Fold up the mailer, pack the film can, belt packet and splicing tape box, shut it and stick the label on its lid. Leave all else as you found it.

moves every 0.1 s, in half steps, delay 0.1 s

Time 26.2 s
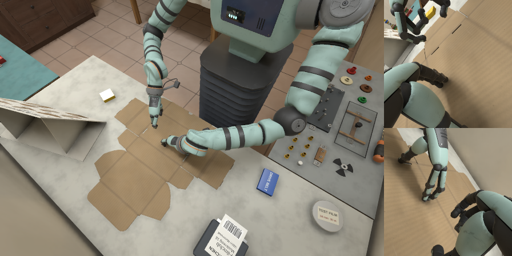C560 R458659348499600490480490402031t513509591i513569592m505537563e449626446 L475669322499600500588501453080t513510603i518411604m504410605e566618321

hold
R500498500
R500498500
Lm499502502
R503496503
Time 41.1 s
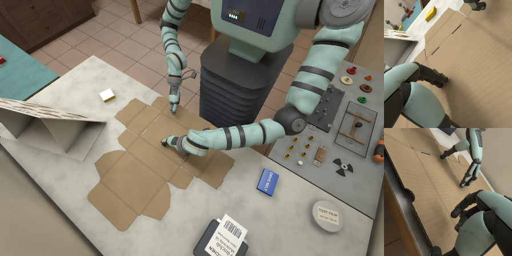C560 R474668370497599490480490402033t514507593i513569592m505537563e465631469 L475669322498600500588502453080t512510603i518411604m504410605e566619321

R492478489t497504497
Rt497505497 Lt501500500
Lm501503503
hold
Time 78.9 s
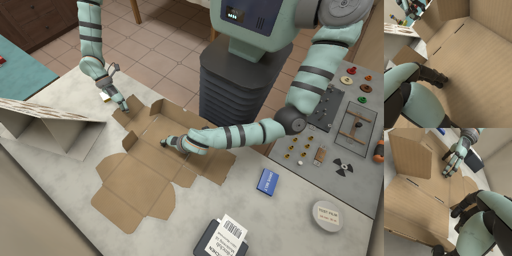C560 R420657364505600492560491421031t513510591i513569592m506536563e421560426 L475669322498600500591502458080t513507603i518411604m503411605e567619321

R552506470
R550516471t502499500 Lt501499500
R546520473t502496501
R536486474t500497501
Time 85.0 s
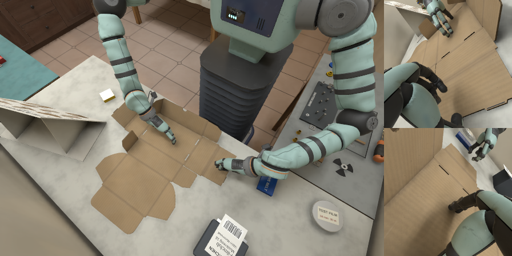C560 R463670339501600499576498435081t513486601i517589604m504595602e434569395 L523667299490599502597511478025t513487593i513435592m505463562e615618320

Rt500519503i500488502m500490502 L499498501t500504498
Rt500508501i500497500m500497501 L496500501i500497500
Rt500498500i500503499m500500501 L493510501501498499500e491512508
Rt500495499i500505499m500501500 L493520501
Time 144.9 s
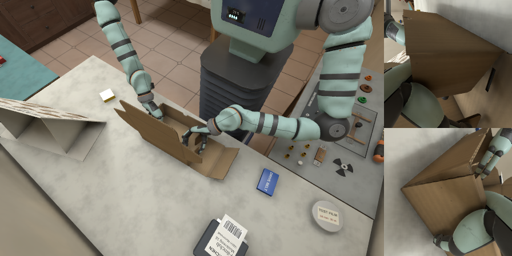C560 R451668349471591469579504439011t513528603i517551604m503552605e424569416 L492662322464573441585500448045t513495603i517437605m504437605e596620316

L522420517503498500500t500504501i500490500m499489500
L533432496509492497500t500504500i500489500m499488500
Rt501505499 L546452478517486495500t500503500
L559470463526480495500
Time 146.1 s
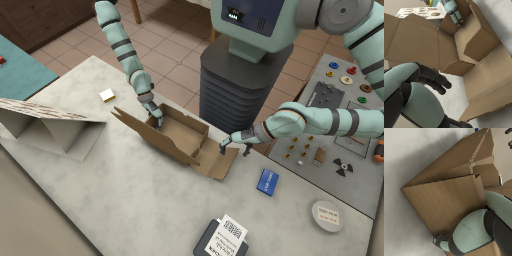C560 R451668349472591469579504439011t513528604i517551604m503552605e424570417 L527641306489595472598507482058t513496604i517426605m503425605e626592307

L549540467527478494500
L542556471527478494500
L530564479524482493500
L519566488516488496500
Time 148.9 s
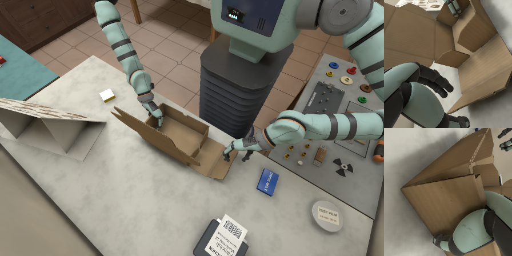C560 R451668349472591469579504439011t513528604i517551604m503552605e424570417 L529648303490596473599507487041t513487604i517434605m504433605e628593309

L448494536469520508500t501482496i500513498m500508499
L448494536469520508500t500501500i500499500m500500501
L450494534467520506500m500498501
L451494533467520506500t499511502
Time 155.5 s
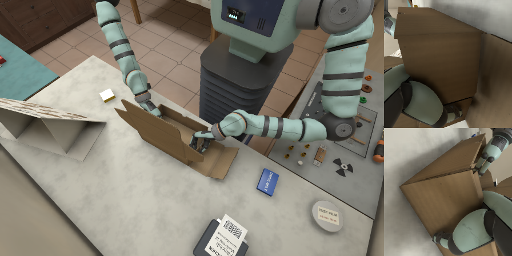C560 R450667349476591465582499443004t515529604i519545603m504547603e422574423 L495665316465572440586500449000t512472604i516462603m504461605e600619316

hold
hold
hold
R501506501494496497500t501527486i498489494m500497498
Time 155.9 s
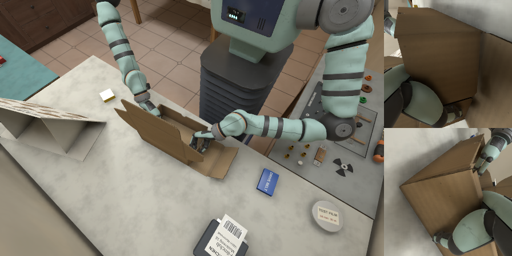C560 R449667349477591464583498444004t515529604i519545603m504547603e422574423 L495665316465572440586500449000t512472604i516462603m504461605e600619316

R499506499497496503500t500523490i498492496m500498499
R499508499498498504500t500519492i499494497m500499500
R497508497498498504500t500516494i500495498m500499500
R499514499497498503500t500514495i500495498m500499500 Lt505484494
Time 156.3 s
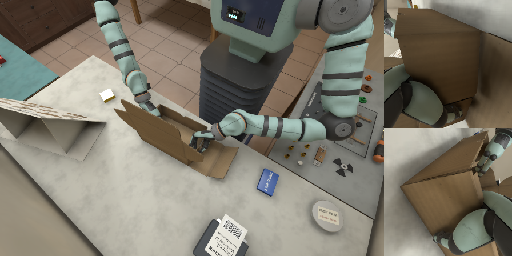C560 R449668349474591467582503443005t514530603i517547604m504548603e423571419 L495665316465572440586499449000t512472604i516462603m504461605e599619316

R499518499t499512496i500496499m500499500
R497524500t500512496
R496528498t500511496
R496528498i499497499
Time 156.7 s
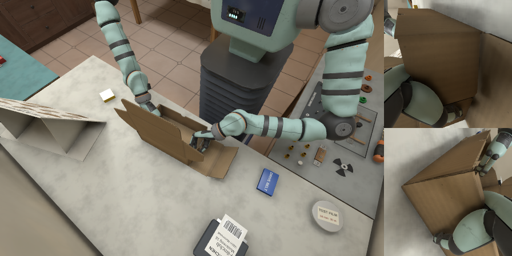C560 R449668348473591467582504443005t513529604i518547604m504548604e423571418 L495665316465572440586499449000t512472604i516462603m504461605e599619316

Rt501510497
hold
Ri500498499
Rm499500500
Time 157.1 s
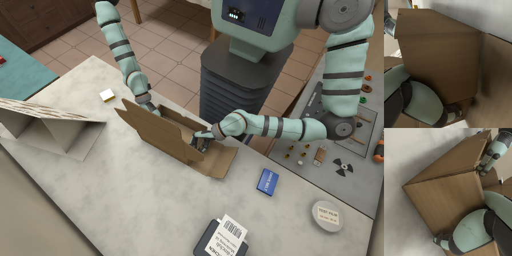C560 R449669348473591468582504443006t513529604i517547604m504548604e424571417 L495665316465572440586500449000t512472604i516462603m504461605e599619316

hold
Rt501510497
hold
Lt504486495i501504498m501508496
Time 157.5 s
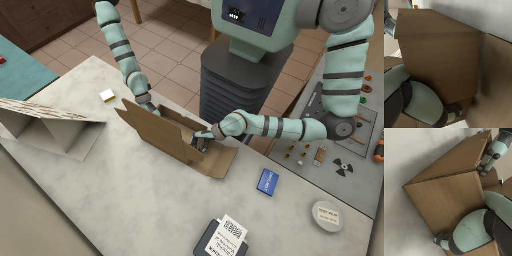C560 R449669348473591468582504443006t513529604i517547604m503548604e424571417 L495665316465572440586500449000t512472604i516462603m504461605e599619316

Lt502494498i500502499m500503498
Lt500501500i500499500m501500500
Lm501499500
Lt500501500i500498500m501498500
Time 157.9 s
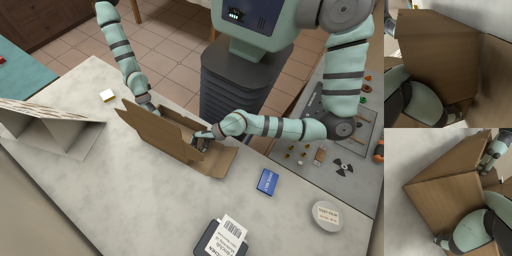C560 R449669348473591468582504443006t513529604i517547604m503548604e424571417 L495666316465572440586500449001t512474604i516461603m503460605e599619316

Lt501501500i499497500m500497500
Lt501504500i499494501m500495500
Lt501510500i500485502m500486500
Lt501517500i501480502m500483500
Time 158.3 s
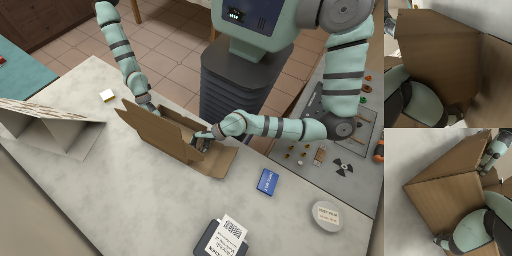C560 R449669348473591468582504443006t513529604i517547604m503548604e424571417 L495666316465572440586500450005t512476604i516458603m503457605e599619316

Lt501518500i502483501
Lt500514499i501489500m500489500
Lt500509499i501495500
L497502500
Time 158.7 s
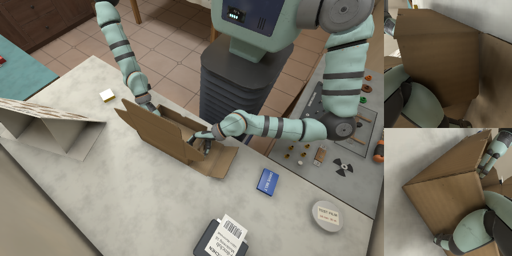C560 R449669348473591468582504443006t513529604i517547604m503548604e424571417 L495666316465572440586500450043t513495604i517438605m503439605e599619316

R497520500 L505480511t500501500
R497516500 L512454527t500498500
R497514500 L515430533t500494501
L518418530500498500500t500498501i500493500m500493500
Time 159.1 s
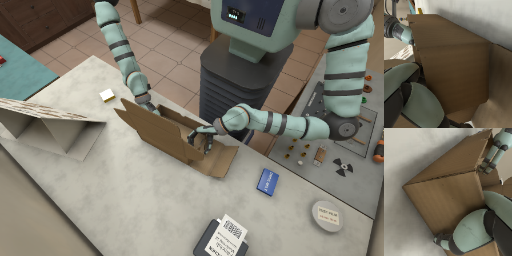C560 R449669348474591468582504443006t513529604i517547604m503549604e423571418 L497659320465572440586500449046t513496604i518437605m503437605e601619316

L528428512507494499500t500504501i500489500m500489500
L538446491517488498500t500504500
L550464474523482495500t500501500i500494500m500494500
L557480464526480495500
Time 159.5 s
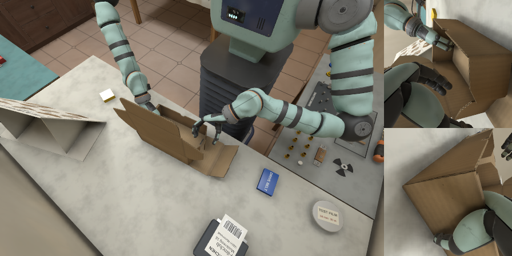C560 R449669348474591467582503443006t513530604i517547604m503549604e423572418 L505645321470577444589503455057t513497604i518427605m503427605e606614313

L562486460528478495500
L562488460528476495500
L562488460528478495500
L560488459530478494500
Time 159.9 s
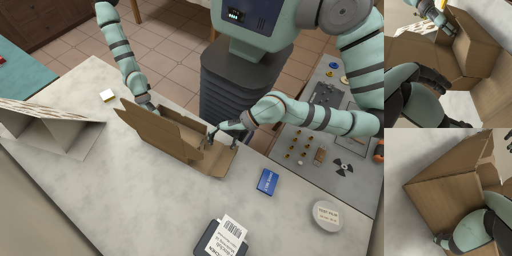C560 R449669348474591467582503443006t513529604i517547604m503549604e423572418 L519643313481589458596507472058t513496604i518426606m503426605e619605311

L559490460528478492500
L557496462527476494500
L553510466528476495500
L544528471528478495500
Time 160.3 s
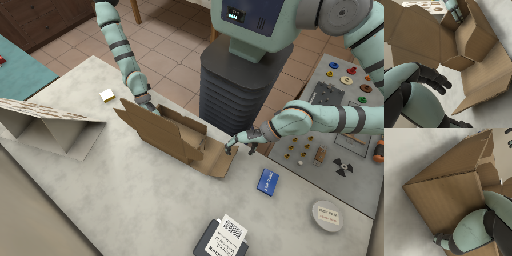C560 R449669348474591467582503443006t513529604i517547604m503549604e423572418 L533642305491597476599507491058t513496604i518426606m503426605e631591310

L534546478527478494500
L527558482527478494500
L517566489523484495500
L509566495511492497500
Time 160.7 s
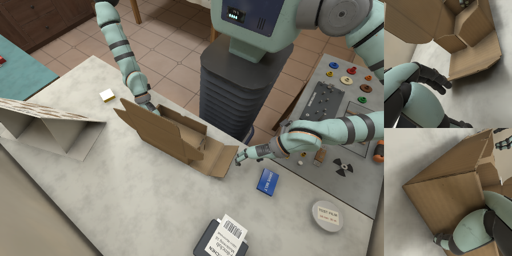C560 R449669348474591467582503443006t513529604i517547604m503549604e423572418 L541651301497600494600503507058t513496604i518426606m503426605e635589312

L501568499504496499500
L499566501
L496542501
L497514500
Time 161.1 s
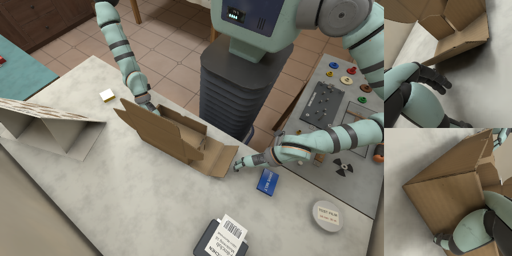C560 R449669348474591467582503443006t513529604i517547604m503549604e423572418 L542666301498600500599502511058t513496604i518426606m503426605e632597314

hold
hold
L503462497t500498500i500501500m500502500
L509426492t500492500i500506500m500507500
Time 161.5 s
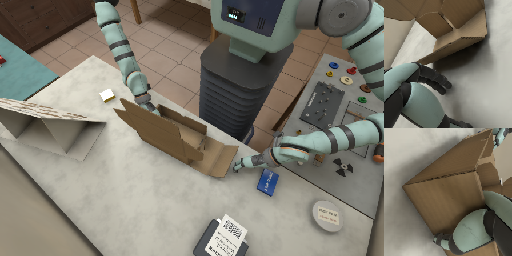C560 R449669348474591467582503443006t513529604i517547604m503549604e423572418 L542669301498600500599502511058t513496604i518426606m503426605e632598315

L507414493t500487500i500511500m500512500
L500420497500502500500t500488500i500511500m500512500
L483442505501514504500t500499500i500501500m500501500
L463468513501526507500t500490498i500506499m500503499
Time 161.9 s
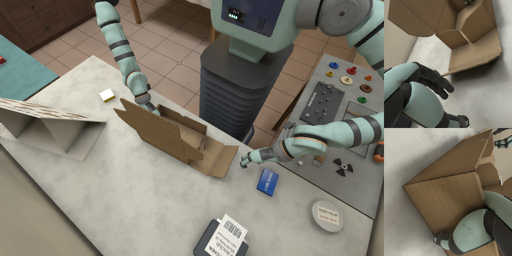C560 R449669348474591467582503443006t513529604i517547604m503549604e423572418 L543650300497600499600503509035t513485605i518436606m503437605e636586312

L449486519501532510500t499500500i500503500m500503500
L442496523503534511500t500497500i500505500
L439500526503534511500t500491499i500507499m500504500
L439502526503534511500t502476493i500516496m500508498
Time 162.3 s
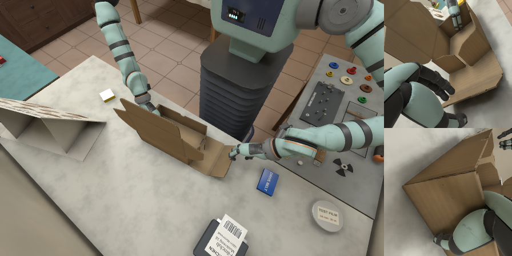C560 R449669348474591467582503443006t513529604i517547604m503549604e423572418 L532648304490599502598510485030t513483604i518439605m503440605e629588308

L441508526501528510500t500498500i500502500m500501500
L446518524501522507500t500507501i500495501m500498500
L449530524501512504500m500496501
L454538524
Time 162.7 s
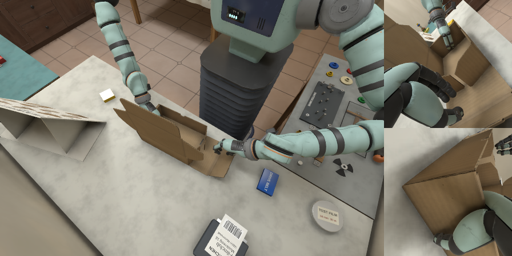C560 R449669348474591467582503443006t513529604i517547604m503549604e423572418 L519651310484599506593517466021t513476604i518443605m503441605e618596306

L457540525
L456536526
L457522525
L458506523
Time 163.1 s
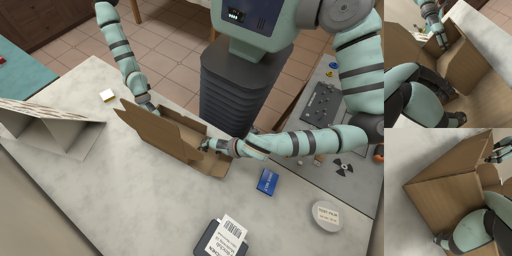C560 R449669348474591467582503443006t513529604i517547604m503549604e423572418 L509660316484599506592517466028t513481604i518440605m503440605e609605307

L460500525
L467498521
L501488499
L537476475500500503500
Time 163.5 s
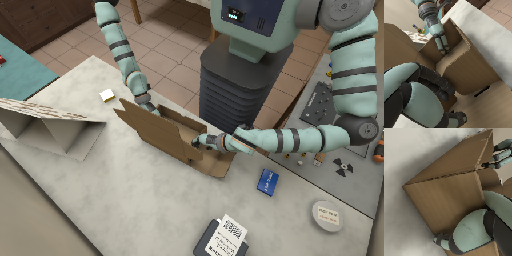C560 R449669348474591467582503443006t513529604i517547604m503549604e423572418 L502660320484599506592517466028t513481604i518440605m503440605e601608307

L555460464503504509500
L557450464507506516500
L556448463509508521500
L555454462511508523500
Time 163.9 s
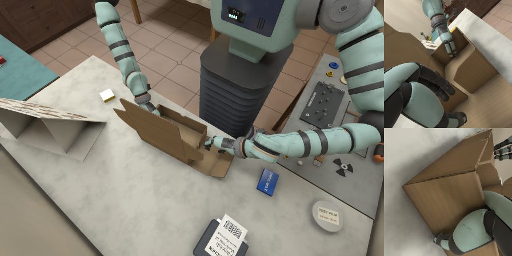C560 R449669348474591467582503443006t513529604i517547604m503549604e423572418 L514651312476597509590526464028t513481604i518440605m503440605e613602306

L555468462514508526500
L555482462514506529500
L555494462513506531500
L552504464514506529500
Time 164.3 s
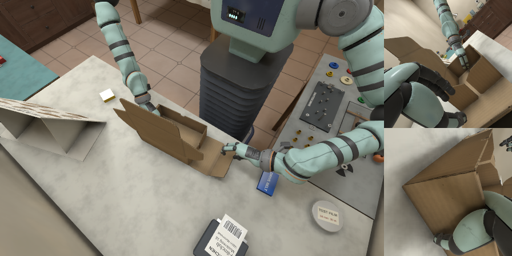C560 R449669348474591467582503443006t513529604i517547604m503549604e423572418 L524645305460590518582544463028t513481604i518440605m503440605e625603313

L533520477510504519500e501542533
L511534492505502509500e488544528
L500524500e490528515
L497508500
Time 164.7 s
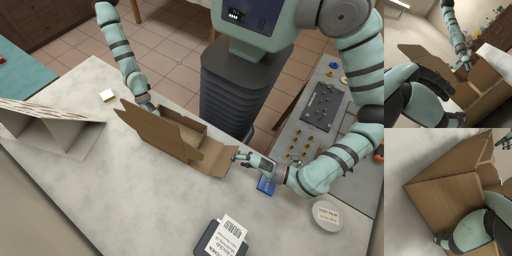C560 R449669348474591467582503443006t513529604i517547604m503549604e423572418 L532649300447581527572559464028t513481604i518440605m503440605e626611320

L497500500
hold
L496500501
L486514508
L473530515
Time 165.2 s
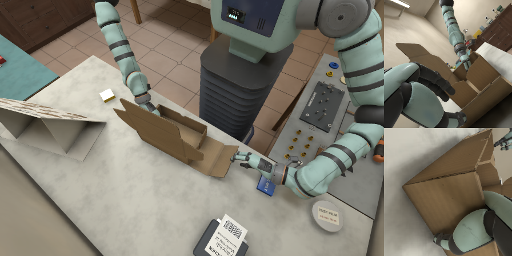C560 R449669348474591467582503443006t513529604i517547604m503549604e423572418 L531651301448581526573559464028t513481604i518440605m503440605e626613320

L467536518
L470534518
L483520511
L493504504
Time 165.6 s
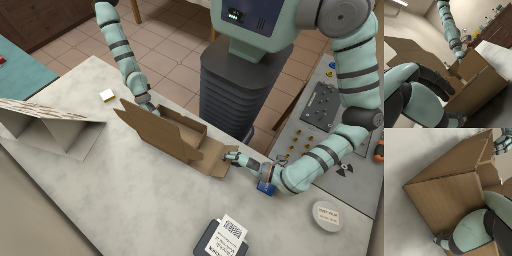C560 R449669348474591467582503443006t513529604i517547604m503549604e423572418 L526658304448581527572559464028t513481604i518440605m503440605e620618322

hold
Lt500498500i500503500m500503500
Lt500496500i500505500m500505500
hold
Lt500496500i500505500m500505500
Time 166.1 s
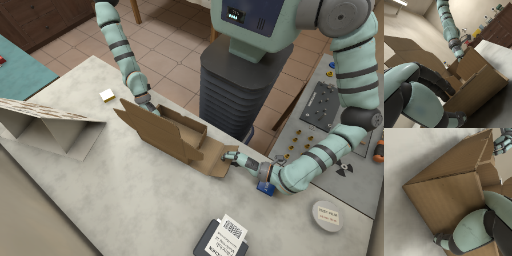C560 R449669348474591467582503443006t513529604i517547604m503549604e423572418 L525658304448581526573559464024t513480604i518442605m503443605e620618322

Li500505500m500505500
Lt500497500i500505500m500505500
Lt500497500i500505500m500505500
Lt499497500i500505500m500505500
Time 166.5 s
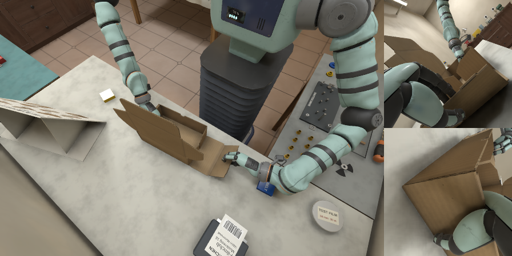C560 R449669348474591467582503443006t513529604i517547604m503549604e423572418 L525658304448581526573559464015t513476604i518448605m503448605e620618322

Lt499497500i500505500m500505500
Lt500497500i500506500m500505500
Lt500496500i500506500m500505500
Lm500504500
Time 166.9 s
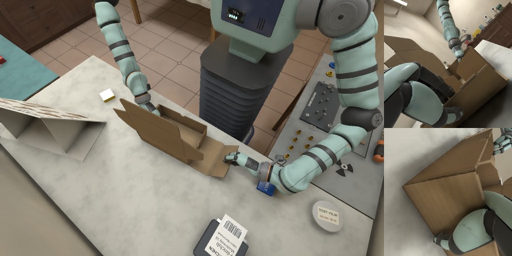C560 R449669348474591467582503443006t513529604i517547604m503549604e423572418 L525658304448581526573559464007t513473604i518453606m503453605e620618322

Lt500496500
Lt500498500i500503499m500502499
Lt501491497i499507497m500504498
Lt502484494i499511495m501506497
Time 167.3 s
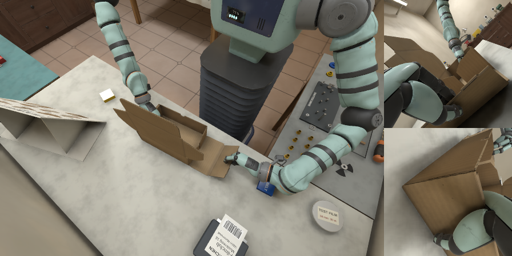C560 R449669348474591467582503443006t513529604i517547604m503549604e423572418 L525658304448581526573559464001t513471605i518457606m503457606e620618322

Lt502482492i499512494m501506496
Lt502482493i499512495m501507497
hold
hold
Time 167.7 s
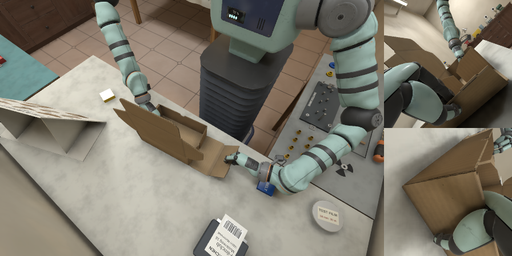C560 R449669348474591467582503443006t513529604i517547604m503549604e423572418 L525658304448581526573559464000t512469604i515459605m504458605e620618322

hold
hold
hold
L499500499
L500500497
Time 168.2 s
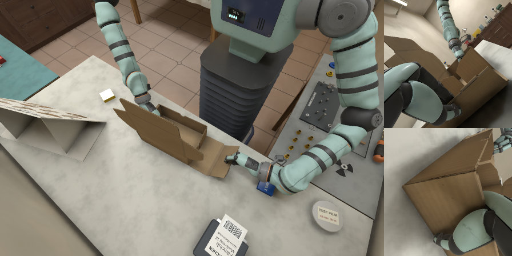C560 R449669348474591467582503443006t513529604i517547604m503549604e423572418 L525658304448581526572559464000t512470604i515460605m504459605e620618322

hold
hold
hold
L494492503496500493500
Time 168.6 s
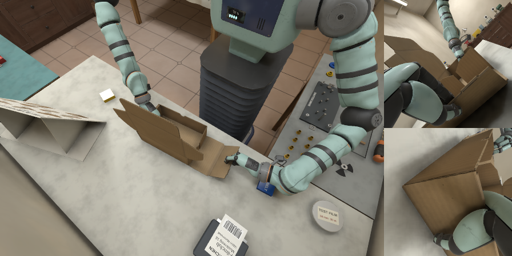C560 R449669348474591467582503443006t513529604i517547604m503549604e423572418 L525659304448581526572559464000t512470604i515460605m504459605e620618322

L487484507492500486500
L477476511489500477500
L471472514486500471500t502481492m500506496
L471470516484500469500
